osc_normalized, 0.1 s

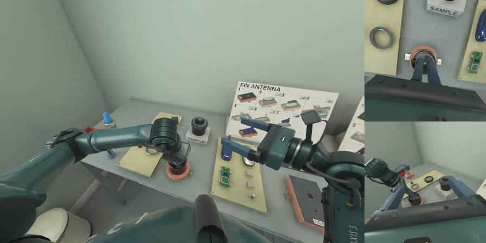R 390 -103 265, 58 79 -19, 81 -59 1, 110. L 385 78 102, 32 -7 -95, -21 -98 0, 13. Base. Camera 113 14 519, 75 12 -65, 16 -99 0

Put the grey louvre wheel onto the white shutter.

[0.000, 0.000, 0.000, 0.000, 0.000, 0.000, -1.00, -0.001, 0.001, -0.041, 0.000, 0.000, 0.000, 1.00, 0.000, 0.000, 0.000]
